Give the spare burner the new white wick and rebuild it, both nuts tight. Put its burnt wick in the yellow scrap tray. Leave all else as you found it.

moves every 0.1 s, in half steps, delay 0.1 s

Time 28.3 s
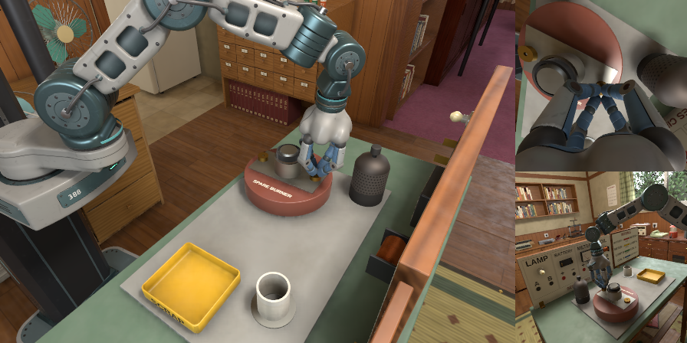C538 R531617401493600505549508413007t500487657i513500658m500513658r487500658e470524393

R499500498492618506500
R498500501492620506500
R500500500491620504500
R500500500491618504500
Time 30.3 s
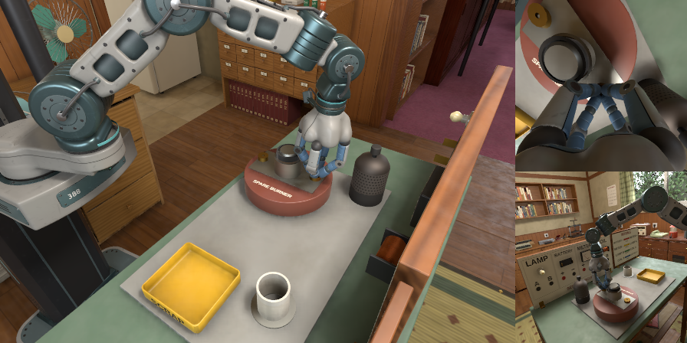C538 R531619401493600504593508465007t500487657i513500658m500512658r489500656e470525391

R500512500509378496500r497500502
R500512500509378496500m500500499
R500512500511378495500i498500499m500499500r496500503
R500512500509378496500m500499500r495500503
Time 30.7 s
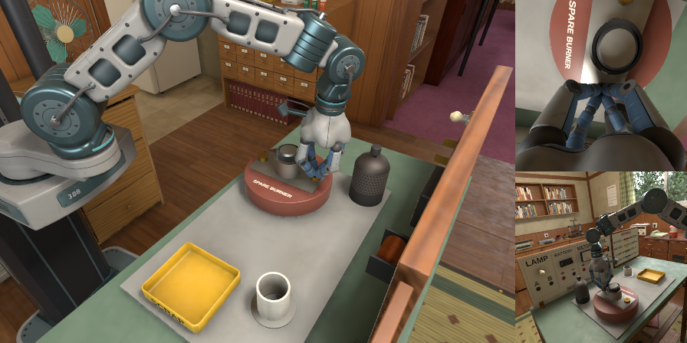C538 R531619401493600504587504550007t500487657i514500658m500513657r490500656e470527388

R500512500509378496500m500499500
R499512498509380496500i497500499r494500504
R499512498509380496500r493500504
R499512498508378494500i496500498
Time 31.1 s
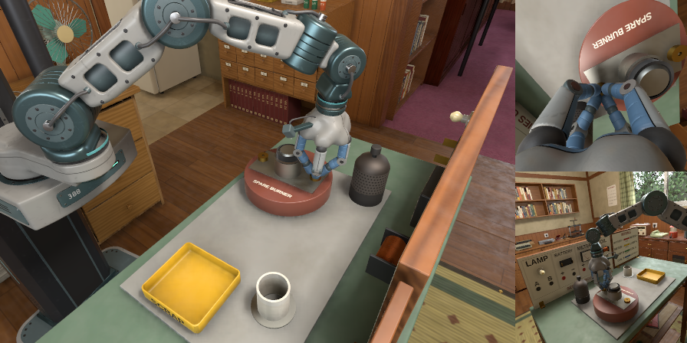C538 R531619401493600505517496599008t500487657i514500658m500513658r490500656e469529386

R500512500508386494500r492500504e496518487
R500514500505428497500r492500504
R500514500503472501500r491500504
hold
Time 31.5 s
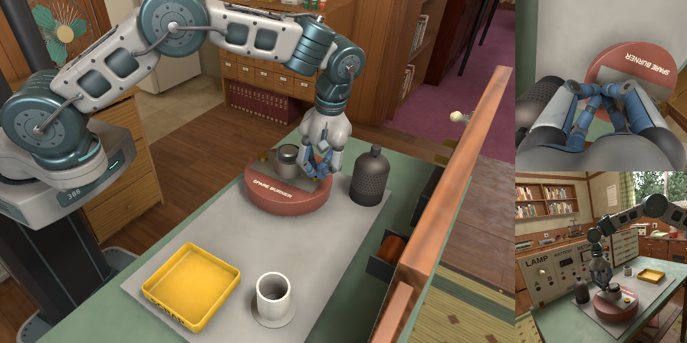C538 R531619401493600505446492584008t500487657i513500658m500513658r490500657e469531384

hold
R500500500i496500499r490500505
R500488500498506501500
R501486502496548502500i499500500
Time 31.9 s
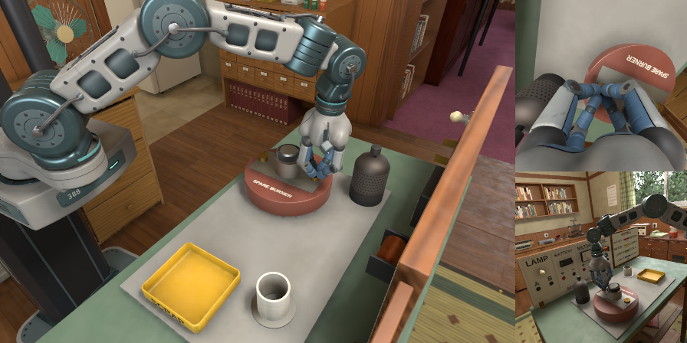C538 R531619401493600505444492583008t500487657i512500657m500513658r488500657e469531384

R498492501494592505500i501500500r502500499
R500498500492614506500r506500497
R500500500492618506500
R500500500492618506500r504500498
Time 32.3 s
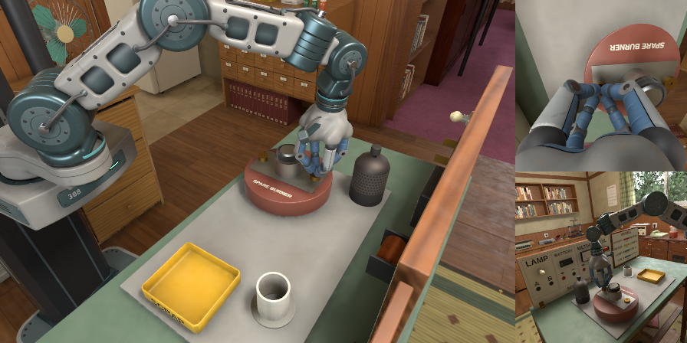C538 R531617401493600505497495600007t500487657i513500657m500513658r484500660e469529385

R500500500492618506500
R500500500492618506500
R500500500492618506500
R500500500492620506500
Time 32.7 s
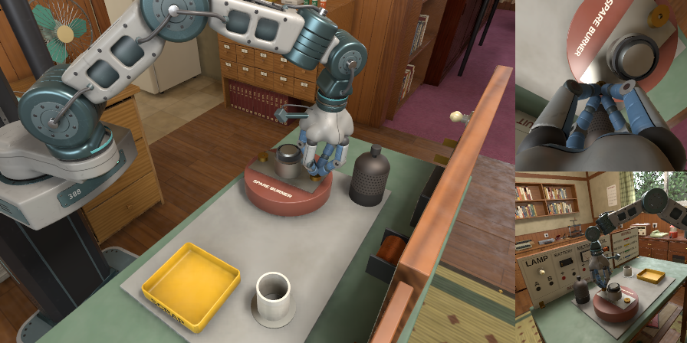C538 R531617401493600505575502566007t500487657i513500657m500513658r487500658e469526388

R500500500492620506500
R500500500492618506500
R499500498490618507500
R500500500489618505500
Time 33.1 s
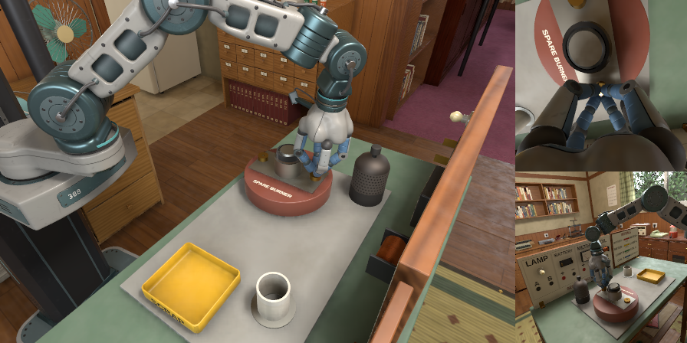C538 R531617401493600505598508483007t500487657i513500657m500513658r487500658e469524390

R500500500491618504500
R500500500491618504500
R500500500492620506500
R498500501492618506500e500498504
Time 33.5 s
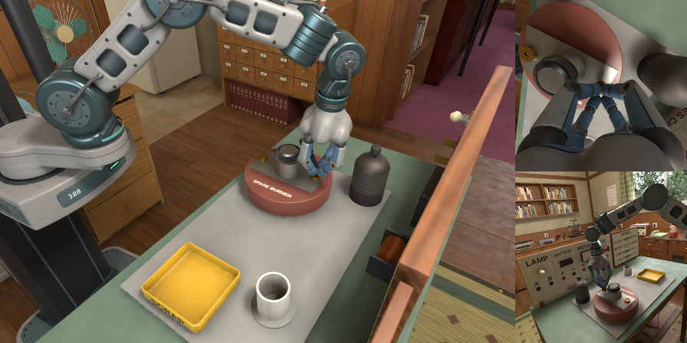C538 R531617401493600505549508413007t500487657i513500657m500513658r487500658e470523394

R500500500491618504500
R501500497491620504500
R500500500492620506500
R498500501492618506500
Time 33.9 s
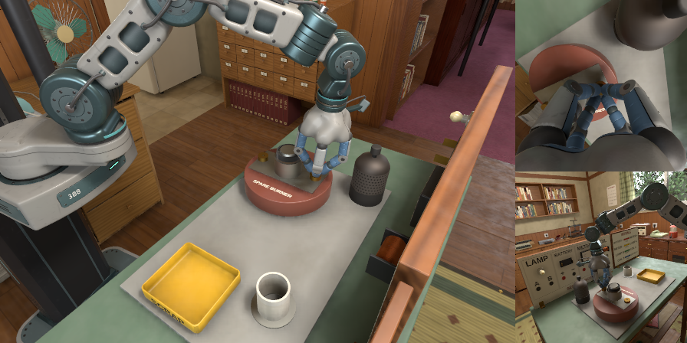C538 R531617401493600505463502407007t500487657i513500657m500513658r487500658e470523395

R499502498491610504500
R500512500495570503500
R501522502498518501500
R500518500504454498500
